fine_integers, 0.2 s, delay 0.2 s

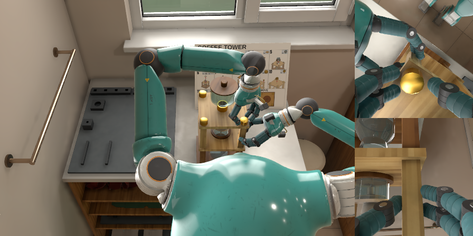R 330 -16 1011, -15 83 -53, -98 -18 -1, 15, tips 0 -19 144, 12 14 146, -12 13 146. L 330 -8 1108, 0 0 -100, -61 79 0, 31, tips 0 24 145, 12 -24 147, -12 -23 146. Base. Camera -471 95 1971, 67 10 -74, 11 -99 -4
32999,-1599,101141,-17790,14765,9761,1538,0,-1862,14410,1151,1424,14629,-1152,1348,14596,32987,-816,110761,-10142,29701,-24,3076,0,2445,14496,1151,-2392,14653,-1152,-2291,14617,0,0,0

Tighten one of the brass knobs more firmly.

32992,-1612,101147,-17837,14712,9742,80,0,1055,12859,1152,-1370,13132,-1152,-909,13519,33003,-800,110749,-11550,29181,-13,3325,0,2532,14511,1151,-2489,14669,-1151,-2500,14607,0,7,0
